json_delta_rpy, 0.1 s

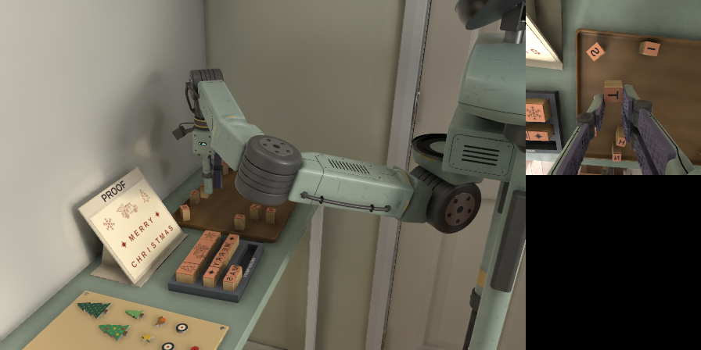R 750 -16 94, 0 0 -100, 21 -98 0, 21. Base. Camera 170 936 633, 38 -82 -42, -91 -42 0

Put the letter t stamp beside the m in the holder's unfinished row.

{"arm": {"position": {"x": -13.4, "y": 13.1, "z": 1.3}, "rotation": {"roll": -0.6, "pitch": -0.3, "yaw": 6.6}, "grip": 0.00}}
